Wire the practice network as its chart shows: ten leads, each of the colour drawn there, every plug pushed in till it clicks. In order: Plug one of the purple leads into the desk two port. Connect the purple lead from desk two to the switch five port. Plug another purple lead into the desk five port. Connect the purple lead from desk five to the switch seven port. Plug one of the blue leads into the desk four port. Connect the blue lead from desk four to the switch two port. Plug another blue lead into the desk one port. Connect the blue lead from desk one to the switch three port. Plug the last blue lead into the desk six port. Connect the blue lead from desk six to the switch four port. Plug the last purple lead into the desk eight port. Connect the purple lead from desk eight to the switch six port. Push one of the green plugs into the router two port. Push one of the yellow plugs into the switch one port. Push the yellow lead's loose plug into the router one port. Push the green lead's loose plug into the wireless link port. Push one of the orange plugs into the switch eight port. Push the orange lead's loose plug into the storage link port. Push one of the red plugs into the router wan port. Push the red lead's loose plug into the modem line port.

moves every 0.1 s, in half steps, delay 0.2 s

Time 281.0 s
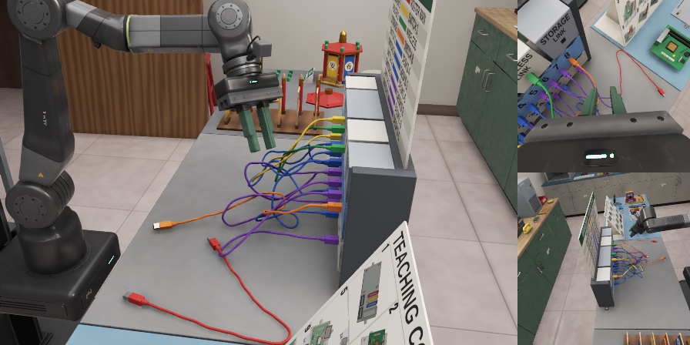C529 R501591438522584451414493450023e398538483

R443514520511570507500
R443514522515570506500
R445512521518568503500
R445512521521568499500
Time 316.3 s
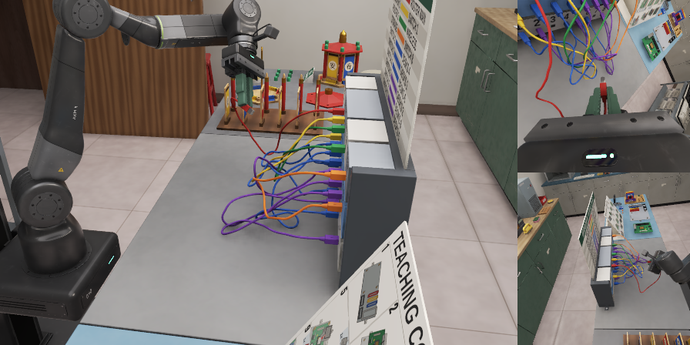C529 R493594504507571430449442437011e407543507

R543482534458446510500
R545484534455448507500
R551486536453452504500
R563494535447460505500
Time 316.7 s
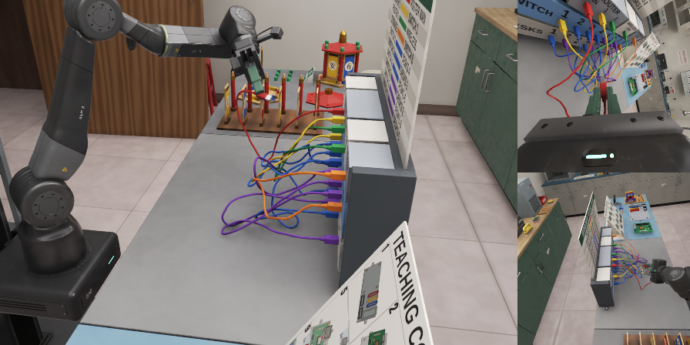C529 R502591513530549418480419445011e409546513

R575500530443468504500
R590512521445476504500
R598520511451482504500
R599524501470490503500
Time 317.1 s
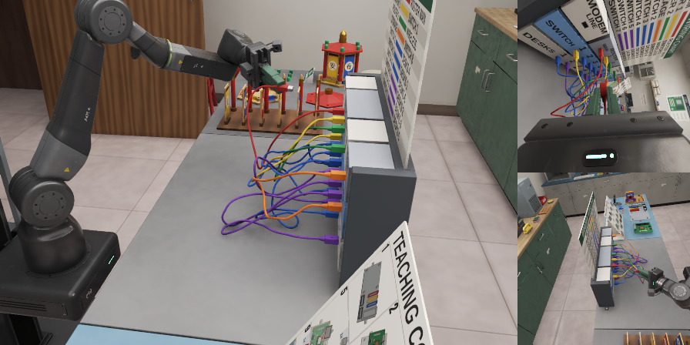C529 R517589521555514418498402481011e419552519

R590522495487496501500
R569516491
R544510491
R519502492
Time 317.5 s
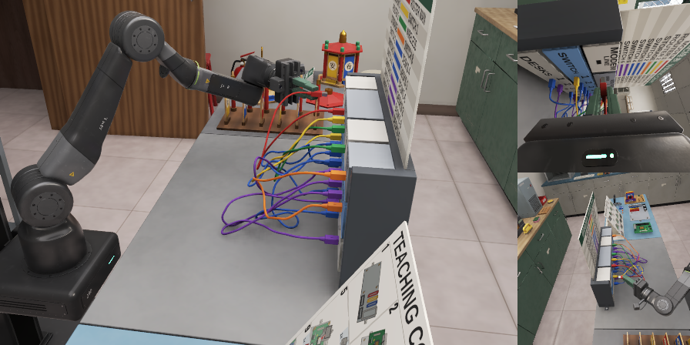C529 R538595522560500420501400501011e433563523

hold
hold
hold
hold
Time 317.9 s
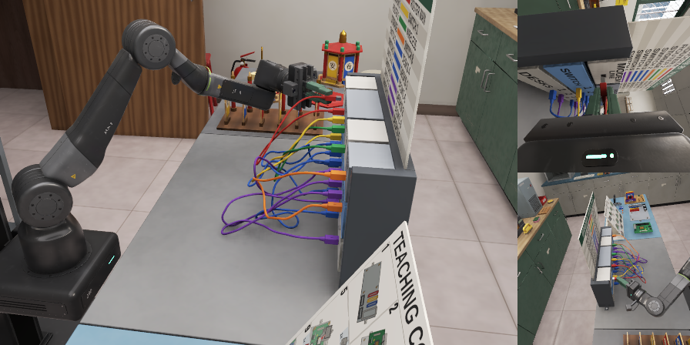C529 R542596521560500420500400500011e435564523

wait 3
R499496496
R502496494500498500500
R504496493500496500500
R507496496
R509496496
